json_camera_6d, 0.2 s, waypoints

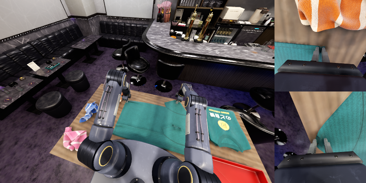R 420 105 963, 0 64 77, -44 69 -57, 25. L -107 99 968, 0 64 77, 25 -74 62, 9. Base. Camera 818, 0 -64 -76
{"right": {"position": [0.420, 0.105, 0.963], "rotation": [0.897, 0.342, -0.280, -0.442, 0.691, -0.573], "gripper": 0.025}, "left": {"position": [-0.107, 0.099, 0.968], "rotation": [-0.968, -0.194, 0.160, 0.252, -0.740, 0.624], "gripper": 0.009}, "base": [0.000, 0.000, 0.000]}

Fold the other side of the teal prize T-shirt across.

{"right": {"position": [0.417, 0.113, 0.962], "rotation": [0.894, 0.341, -0.291, -0.448, 0.682, -0.578], "gripper": 0.008}, "left": {"position": [-0.109, 0.106, 0.966], "rotation": [-0.968, -0.192, 0.159, 0.250, -0.738, 0.627], "gripper": 0.007}, "base": [-0.001, 0.000, 0.000]}
